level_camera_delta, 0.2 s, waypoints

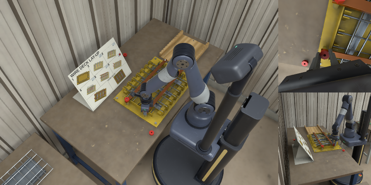R 40 1307 789, 0 100 0, 12 0 99, 29. Base. Camera 2220, 0 81 58, 100 0 0

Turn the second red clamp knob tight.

R501500500500558500471 B500500500
